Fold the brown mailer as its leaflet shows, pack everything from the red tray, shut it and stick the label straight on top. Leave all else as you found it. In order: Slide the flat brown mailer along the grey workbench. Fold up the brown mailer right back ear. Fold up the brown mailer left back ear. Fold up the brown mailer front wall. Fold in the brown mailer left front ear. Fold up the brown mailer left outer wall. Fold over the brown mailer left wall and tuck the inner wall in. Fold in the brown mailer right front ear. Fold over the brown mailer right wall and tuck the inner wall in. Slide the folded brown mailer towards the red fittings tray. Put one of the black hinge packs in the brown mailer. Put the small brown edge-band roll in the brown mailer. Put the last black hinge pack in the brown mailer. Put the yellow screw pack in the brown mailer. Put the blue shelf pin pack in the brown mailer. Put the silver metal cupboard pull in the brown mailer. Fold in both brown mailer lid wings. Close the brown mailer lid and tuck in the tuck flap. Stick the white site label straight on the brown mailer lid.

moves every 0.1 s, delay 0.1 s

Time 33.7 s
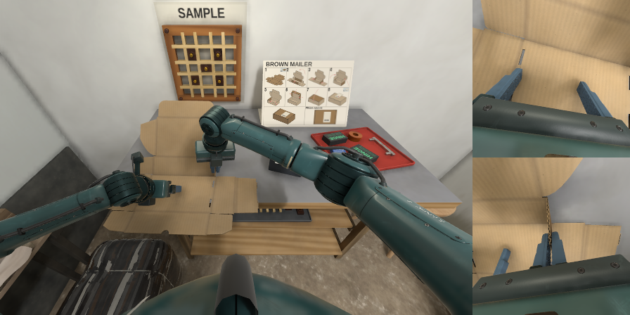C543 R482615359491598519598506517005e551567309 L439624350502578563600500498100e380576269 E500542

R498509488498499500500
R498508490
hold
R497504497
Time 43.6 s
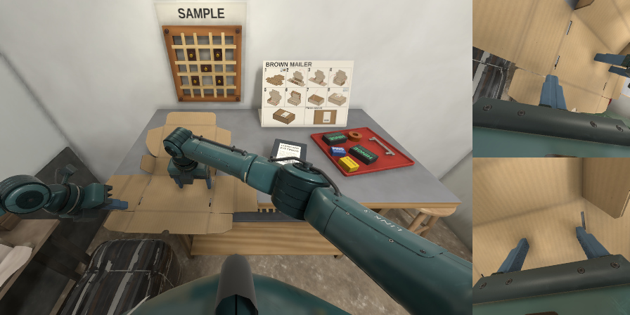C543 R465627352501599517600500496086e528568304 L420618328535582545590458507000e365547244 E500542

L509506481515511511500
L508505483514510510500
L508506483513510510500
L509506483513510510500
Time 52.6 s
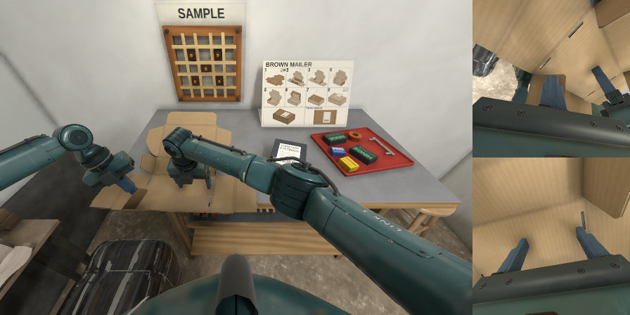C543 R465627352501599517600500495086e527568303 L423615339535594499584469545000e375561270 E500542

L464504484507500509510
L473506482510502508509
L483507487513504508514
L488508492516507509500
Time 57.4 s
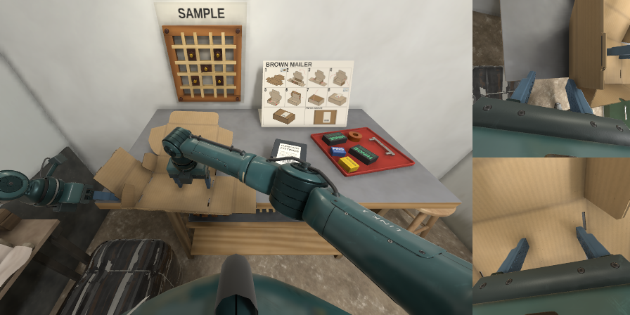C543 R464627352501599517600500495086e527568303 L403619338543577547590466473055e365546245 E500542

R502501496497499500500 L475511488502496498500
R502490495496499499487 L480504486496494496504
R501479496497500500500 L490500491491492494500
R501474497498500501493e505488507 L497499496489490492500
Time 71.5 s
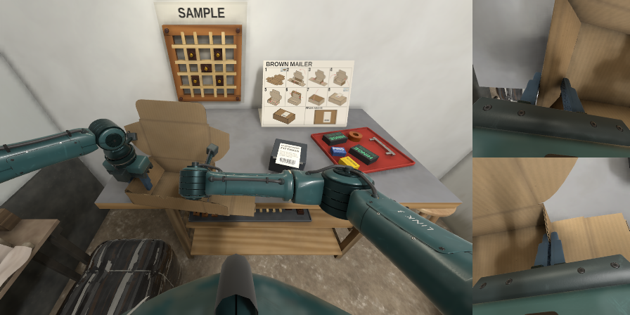C543 R481619353506574568600500492002e552574306 L425620347501600509599500485037e381552283 E500542

L500510499
hold
hold
hold
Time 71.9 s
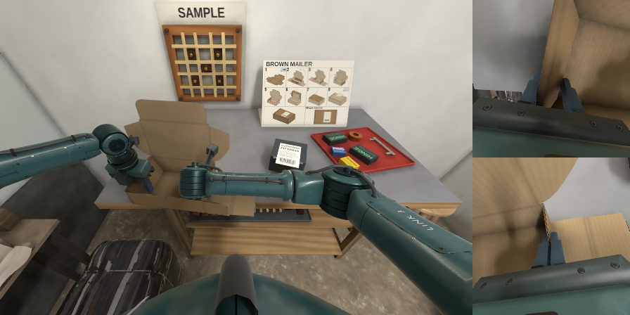C543 R481619352506574568600500492002e552574306 L425623347501600509599500485037e381553283 E500542

L496500501500500500490
L493498502500501500490
L494498502500501500490
L495499501500500500490
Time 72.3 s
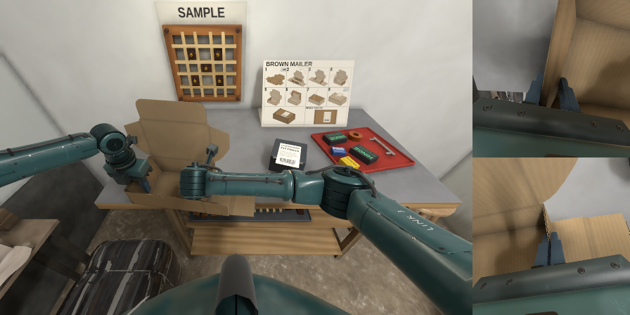C543 R481619352505574568600501492002e552574306 L424622347502600509599500484027e381553282 E500542

L496500500500500500490
L497501500500500499490
L497501501500501497490
L498500501500501496491
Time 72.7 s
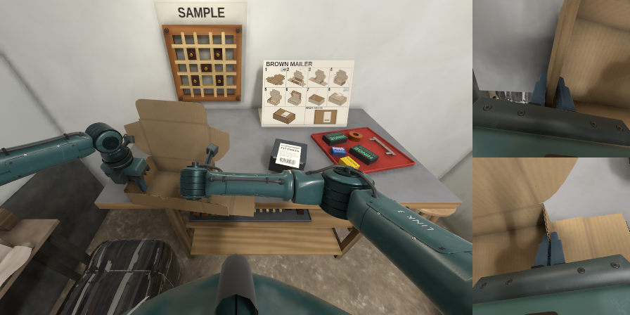C543 R481619352505574568600500492002e552574306 L422622347505600508599497485016e380553281 E500542

L499500501500501496493
L500499501500501497494
L500499501500501499494
L500500501500501501494
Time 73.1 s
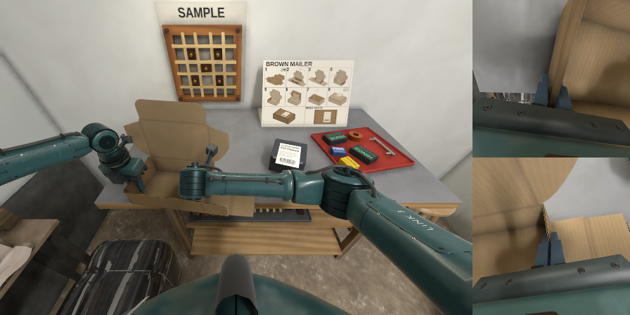C543 R480619352505574567600500492002e552574306 L421622348507599508599495485011e380553281 E500542

L500500500501501503500
L500500500501500504500
Le501497502
hold
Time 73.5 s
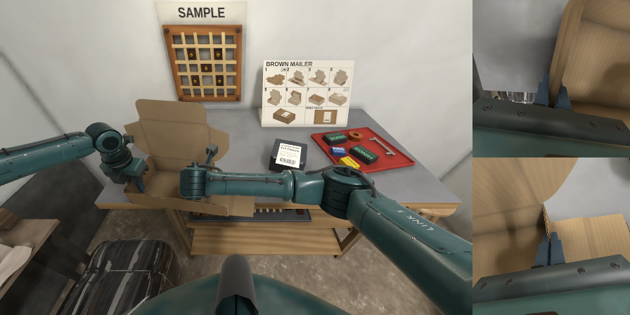C543 R480619352505574567600500492002e552574306 L421622348502600508599500485009e380553282 E500542

hold
hold
L501504501500501500508
L501507500
L501510500
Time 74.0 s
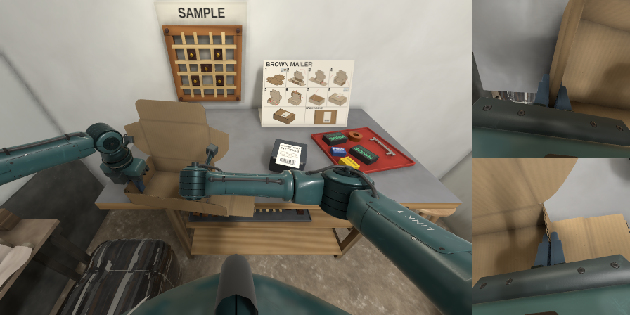C543 R481619352505574567600500492002e552574306 L421622348501600508599500485009e380552282 E500542

L500513500
L500513499
L500511499
L500509499499501500508
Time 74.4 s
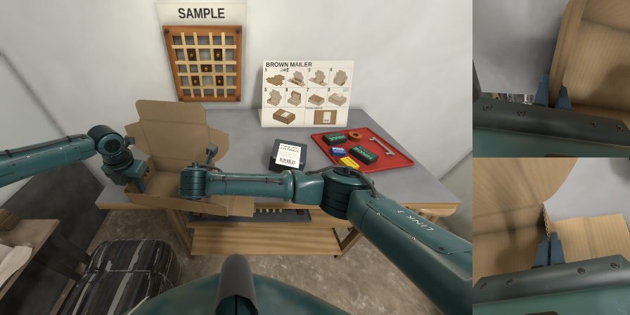C543 R480619352505574567600500492002e552574307 L421624348501600510599500485010e380553282 E500542

L500508499
hold
hold
hold
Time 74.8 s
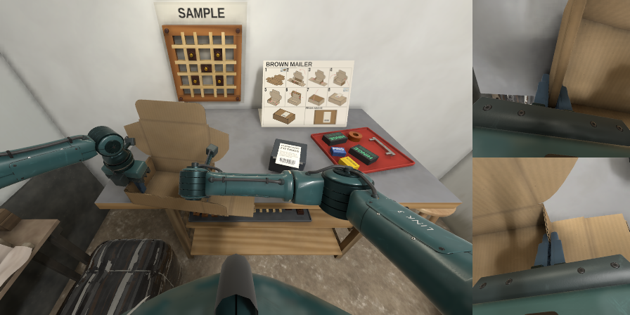C543 R480619352505574568600500492002e552574306 L421624348501600509599500484010e380553282 E500542

L500505499499500500510
L500504499499500500512
L499499501
L499498501500500500510
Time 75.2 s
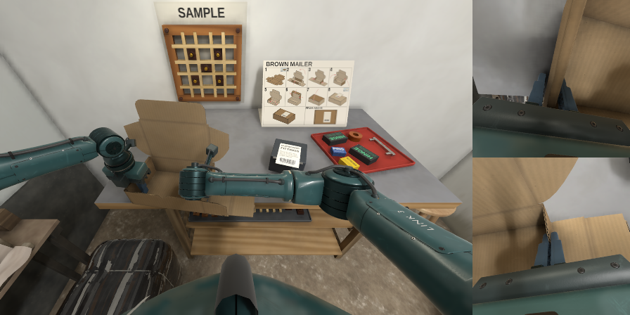C543 R481619352505574568600500492002e552574306 L422625348501600509599500484022e381553282 E500542

L499498501
L499498501501500500500
hold
L500500502502500500500
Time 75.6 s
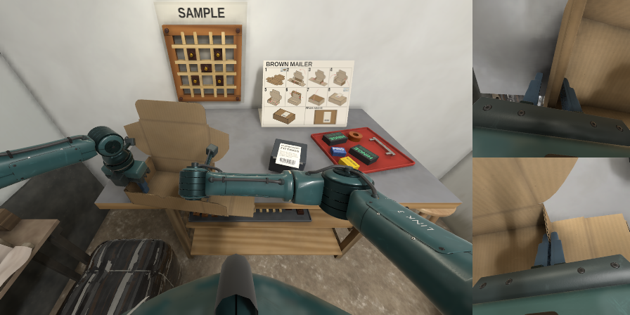C543 R481619352505574568600500492002e552574306 L421624348501600509599500484032e380553282 E500542

L501499510509499501500
L501497518518499502503
L501495521522498502500
L501494521523498502500
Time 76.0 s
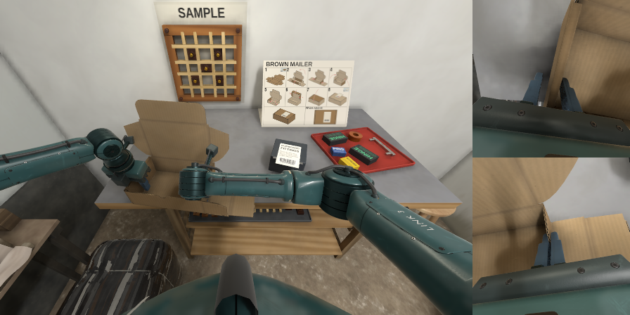C543 R480619352505574568600500492002e552574306 L421623352500597523599504485035e379553280 E500542

L501494521523498502500
L501494520522498501500e497503494
L501499515516499500500
L501503508509500501503
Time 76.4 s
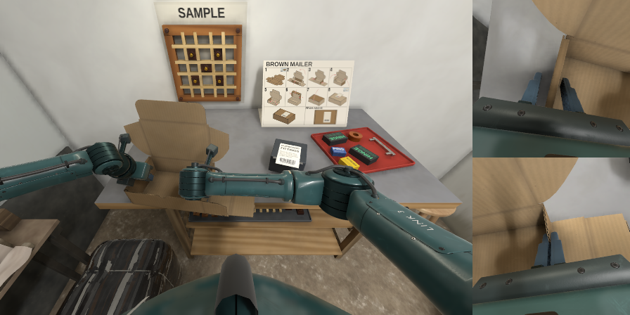C543 R481619352505574568600500492002e552574306 L422620361496584554599510491035e377555276 E500542

L500507503
L500510501501500500500
L500511500
L500514500
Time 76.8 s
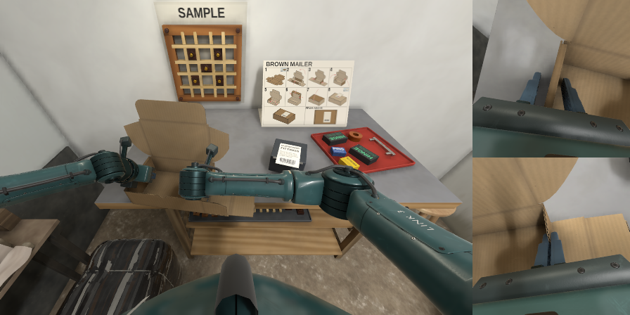C543 R480619352505574568600500492002e552574306 L422622363496579562599512492038e377556276 E500542

hold
L499512500
hold
hold
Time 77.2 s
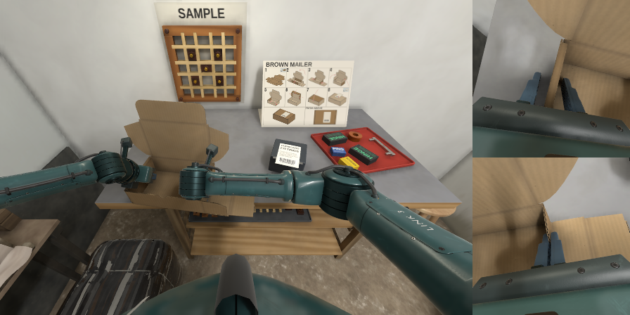C543 R480619353505574568600500492002e552574307 L422622363496579561599511492038e377557276 E500542

L500505501500503496488
L501500501500505493476
L501497501501505494500
L500498501501504495476
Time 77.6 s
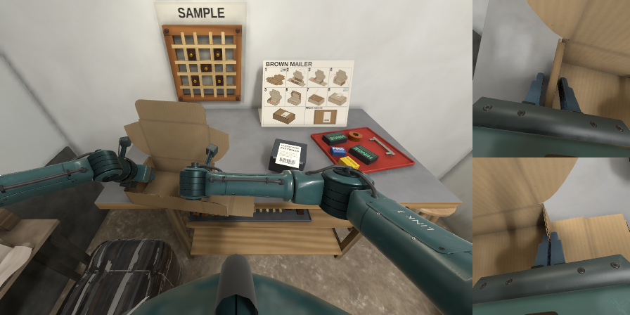C543 R480619352505574568600500492002e552574306 L423622362502581559599506488024e376555275 E500542

L501499501501503496500
L500501501500502498500
hold
R501505501497500499512
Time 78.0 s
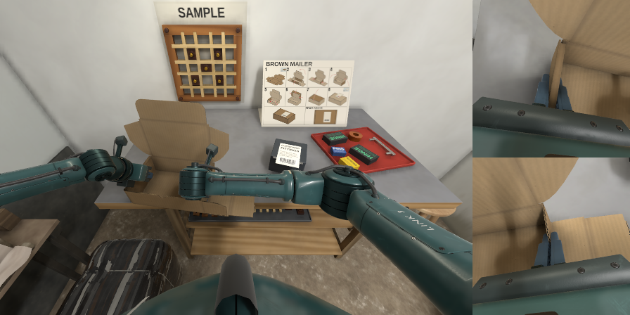C543 R480619352505574567600500492002e552574306 L423622363509580559599500484009e375555273 E500542

hold
hold
R500500501499500500500
R500500500500500500514
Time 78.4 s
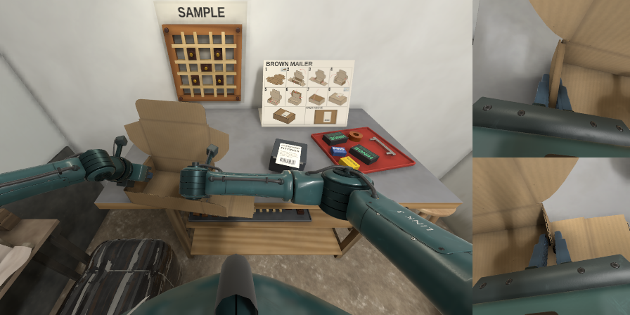C543 R481620352506575566600499492014e552574306 L423622362510580559599500484009e375555273 E500542

hold
hold
hold
R500498497 L500500499
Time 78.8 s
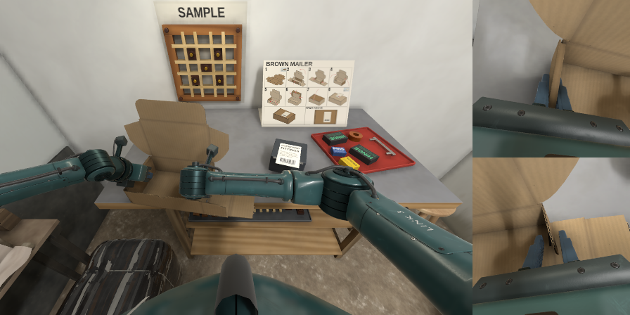C543 R481620352506575566600499492028e552574306 L423622362510580559599500484009e375555273 E500542

R502487482 L499500497500498500500
R506477466498500501494e510495503 L499500495500496500500
R519481467492504505500 L499500493501495500500
R532492476485508509484 L498500493501494500500
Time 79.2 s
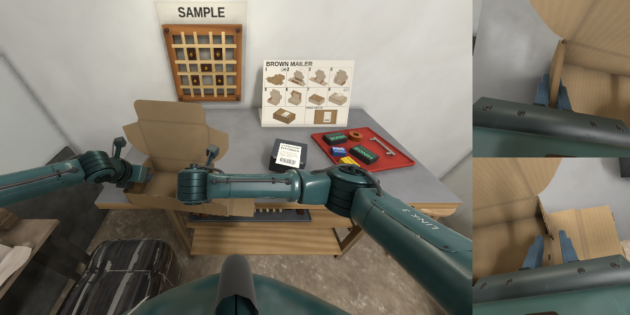C543 R483614343504577564600501492028e554573307 L423622361507580560599500487009e375555272 E500542

R543502482478511513500 L499500494500495500500
R547507482474513516479e552513485 L499500494500495500500
R537511471477515516500 L498500494500495500500
R521514459483517514481 L498500494500495500500
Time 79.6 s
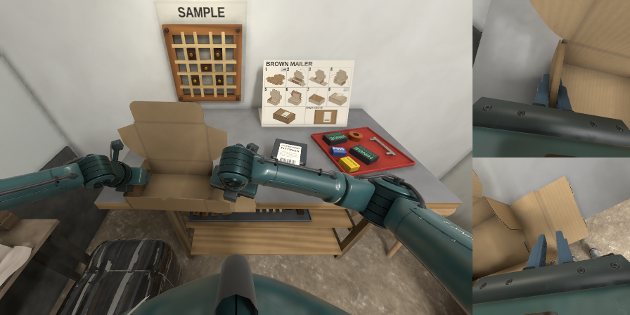C543 R501614334496593536595515472014e573578302 L422622358503580560600500495009e374555271 E500542

R502515462488514510500 L498500496
R486513474493510507500
R474510488497505503500
R471508497
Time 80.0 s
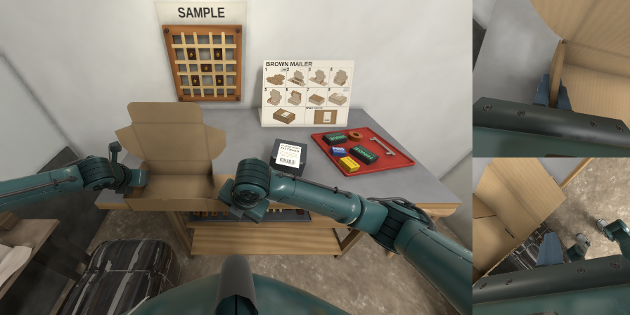C543 R499620320488596523585522452000e579587295 L422622356501580560600500499009e374555270 E500542

R481504501
hold
hold
hold
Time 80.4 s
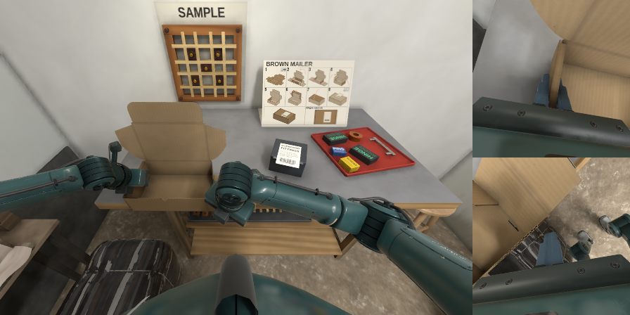C543 R493621320488597523585522452000e571588296 L422622356501580560600500499009e374555270 E500542

R498499514498501503500
R495498527496501505500e500493506
R491498530493500506500
R487497528492499508500
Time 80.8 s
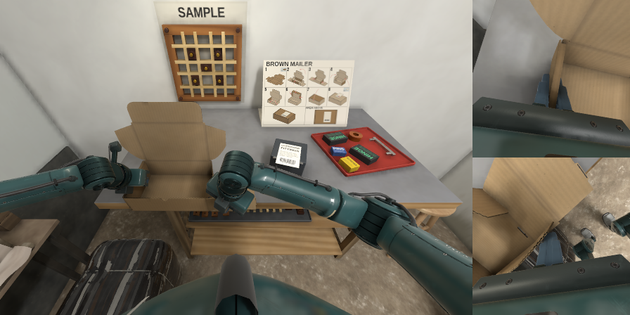C543 R491621327484597519583524450000e571587297 L422622356500580560600500499009e374555270 E500542

R487498528493498508500
R487499527494498507500
R481500520495499507500
R473501509495499509500
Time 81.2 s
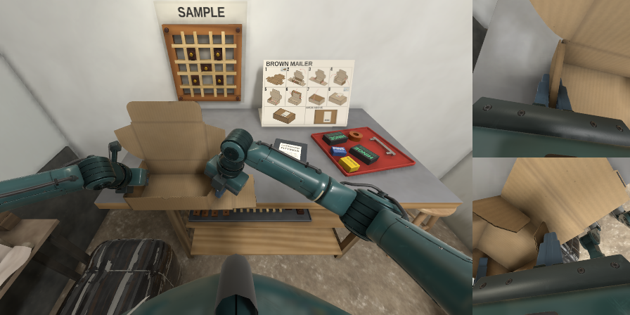C543 R485620339473596507582527449000e566584300 L422621357500580560600500500009e374555270 E500542

R468501497493499509500
R467501489492499508500
R468499486494499506500
R472497487496499504500
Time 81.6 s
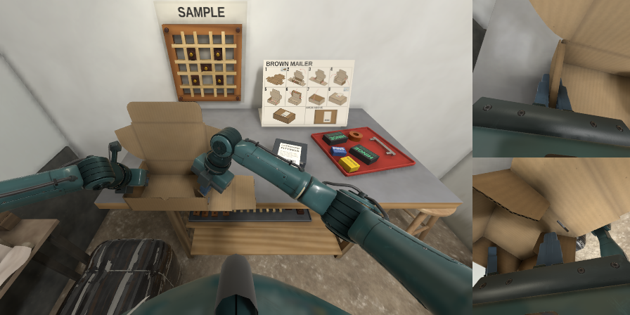C543 R472621337461592497579532448000e557585300 L422622356501580560600500499009e374555270 E500542

R483498492
R497500499
R518502508503501498500e514498502
R535503515506501495500e527497503
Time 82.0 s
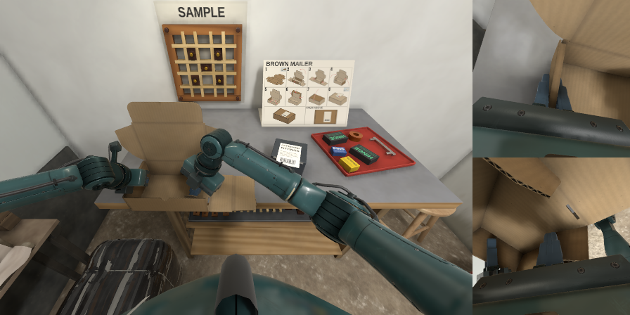C543 R467620335459591495579532447000e552585300 L422622356501580560600500498009e374555270 E500542

R543501514508502492500
R543499506509502489500
R538499489509501489500
R531500474508500491510
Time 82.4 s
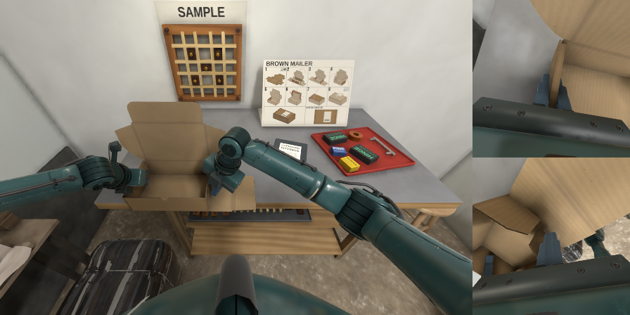C543 R485620339472596508581528449000e564584300 L422621356501580560600500499009e374555270 E500542

R525502474510497491500
R522503481514494490522
R524505486520491487500
R528505487525488484520
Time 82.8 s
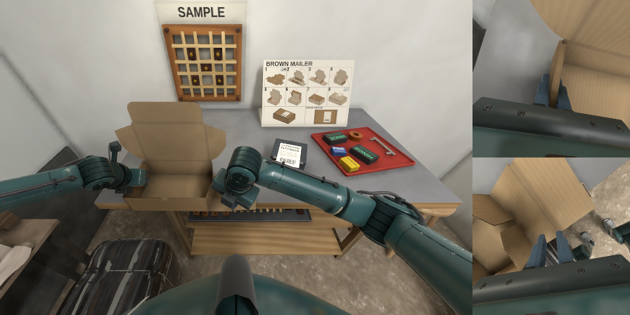C543 R496621329484596525588525460023e575586297 L422621356501580560600500499009e374555270 E500542

R529504487527487482500e520493497
R528504487527488482515e517493498
R524504489524489485500
R519504491520491488507
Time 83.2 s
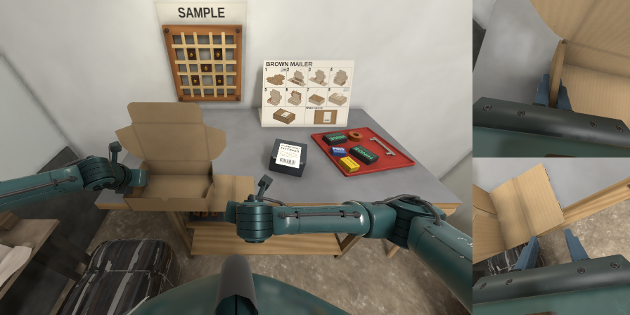C543 R508623323499580560598512485048e583584296 L422622356501580560600500499009e374555270 E500542

R516509496516493490500
R513516501513494492500
R508523507507496495500
R503526511502499498500e500503498
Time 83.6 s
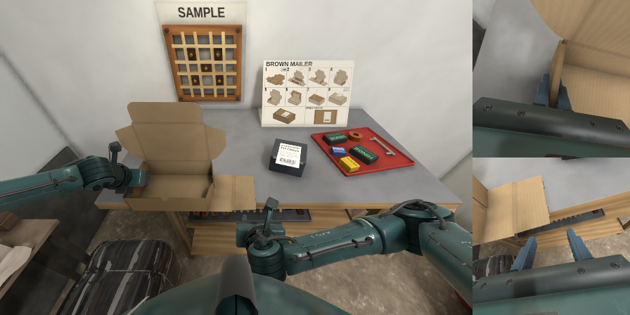C543 R515628322501565576600501498055e587584293 L422622356501580560600500499009e374555270 E500542

R500517508
R499505503
hold
hold
R500499507
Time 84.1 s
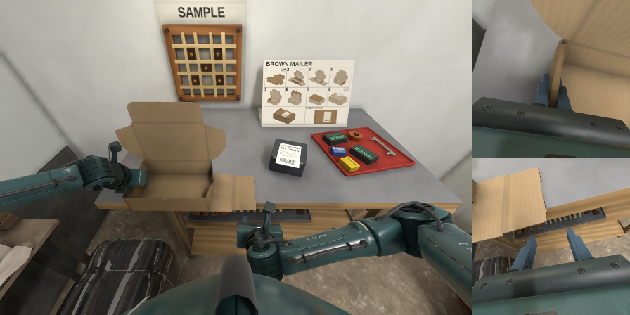C543 R515634324502564577600500498055e587585293 L422622356501580560600500499009e374555270 E500542

R499496514500499500500
R500489514498496503500
R502482510496494506500
R500474507494491508500e525475501
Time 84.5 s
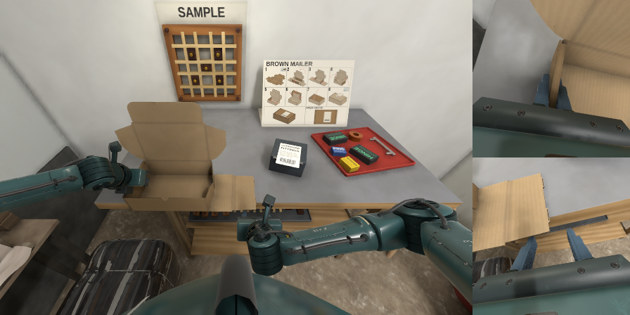C543 R515632329499565576600501500055e589583293 L422622356501580560600500499009e374555270 E500542

R497469505492489510500e527471500
R493469505491489511500e524473498
R489472505491490512500e518477498
R482472505491491511500e508480503
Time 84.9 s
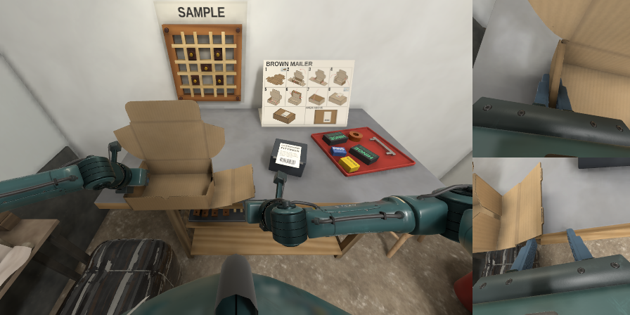C543 R514620331479572566598516514055e600572293 L422622357501580560600499500009e374555270 E500542

R475473505491493510500e498484509
R470475504491496507500e485487516
R467478504491498504500e477489520
R464483503491499502500e469490522
